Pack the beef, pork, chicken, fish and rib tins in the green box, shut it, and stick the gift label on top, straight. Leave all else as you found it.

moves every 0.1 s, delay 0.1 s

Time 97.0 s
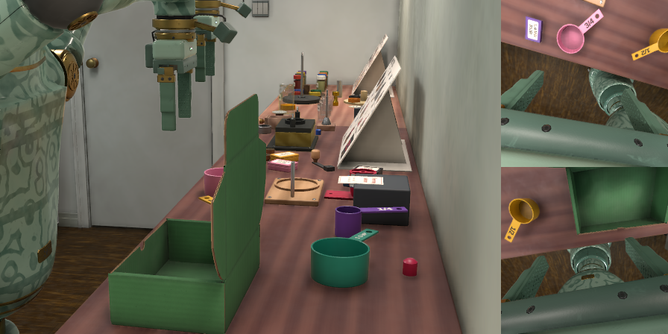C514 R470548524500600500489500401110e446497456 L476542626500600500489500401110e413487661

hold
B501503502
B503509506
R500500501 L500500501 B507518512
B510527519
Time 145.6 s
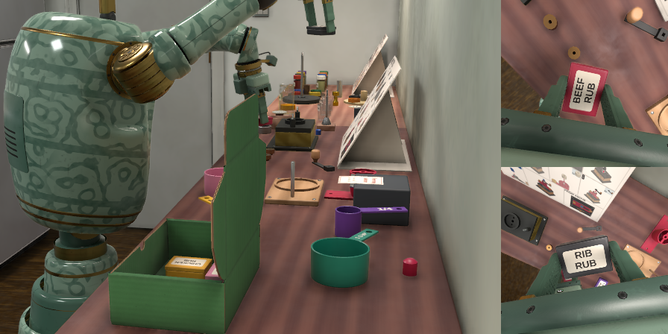C514 R545520705518598510550500413066e504494640 L506580710518598510550500413047e449529760

L499499500
R499499500
hold
hold
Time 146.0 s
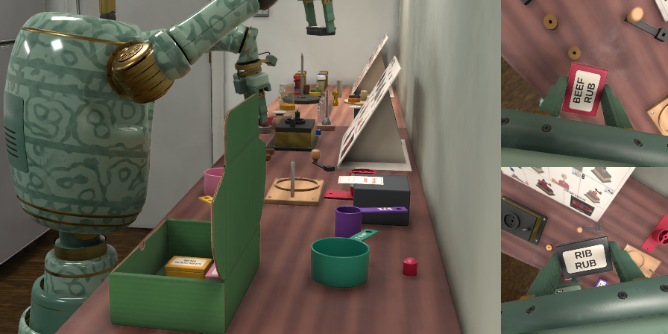C514 R545520705518598510550500413066e504494640 L506580710518598510550500413047e449529760

B499499499
B498496497
B495492493
B492488489
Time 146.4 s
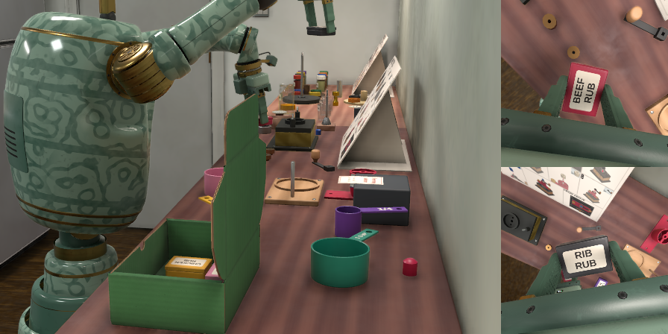C514 R545520704518598510549500413066e504494638 L506580710519598510549500413047e450529759

B490484485
B487480482
B484476479
B482472475
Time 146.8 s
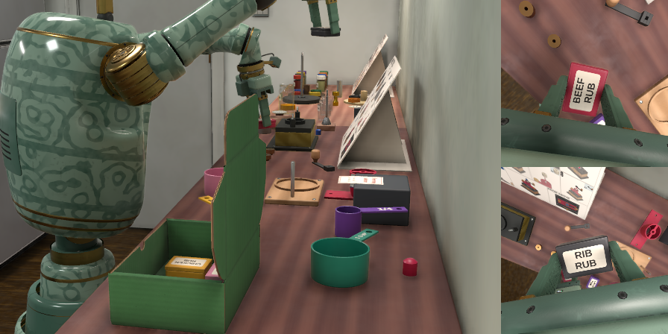C514 R547520689518598509546500411066e503494626 L508580697519598509546500411047e454529749

B480469472
B478467469
B476464467
B474461465
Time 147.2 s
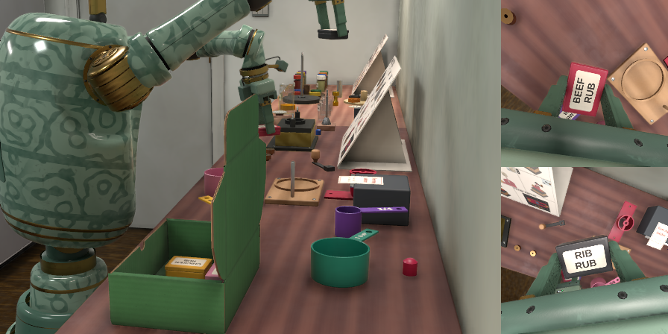C514 R548520656519598507537500407066e498494594 L510580668520598508537500407047e462529721

B473460463
B471457460
B470455459
B469454459
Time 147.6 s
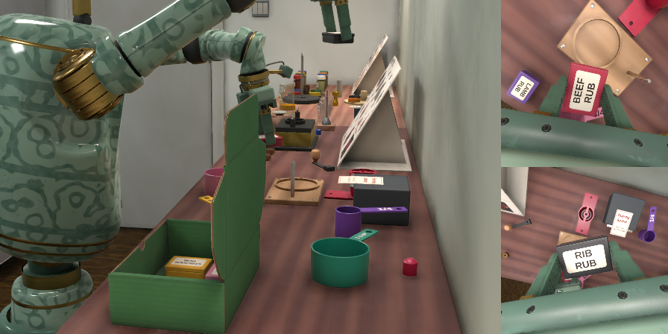C514 R546520617520598505526500403066e488494560 L509580633520598505526500403047e467529691

B469455458
B469455458
B469454458
B469454458
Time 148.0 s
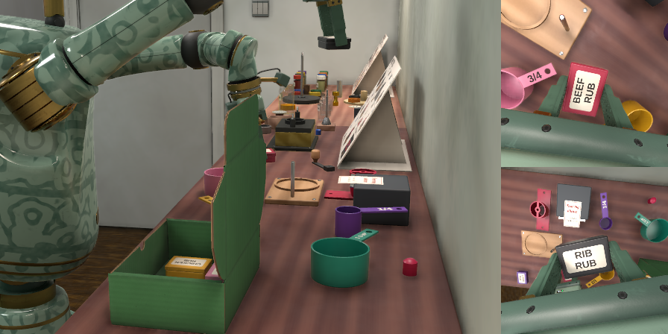C514 R537520573520598503513500401066e472494524 L503580594521598503513500401047e469529657

B470455458
B470455459
B471456460
B472459463
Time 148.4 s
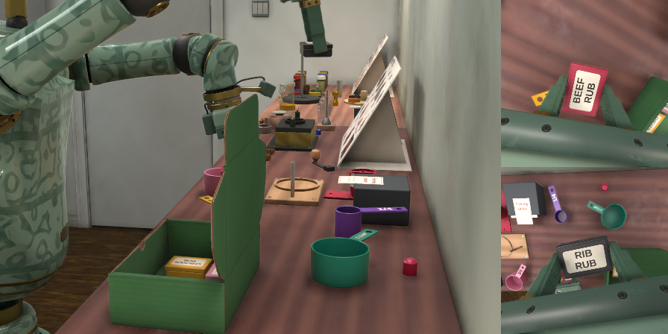C514 R525520537521598500502500400066e458494500 L494580561521598500502500400047e468529632

B474461464
B475463466
B477466469
B479469472
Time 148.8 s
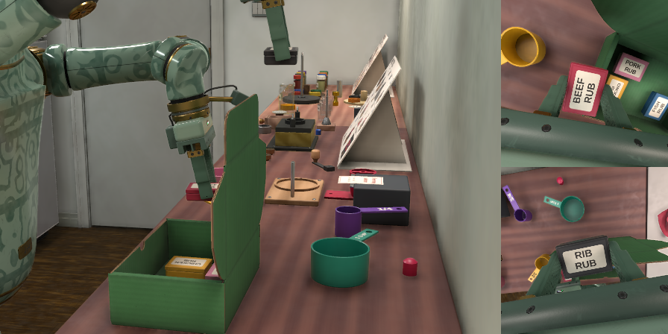C514 R510520503521598498491500400066e439494473 L481580530521598498491500400047e463529604

B482472474
B484475477
B486478481
B489482485
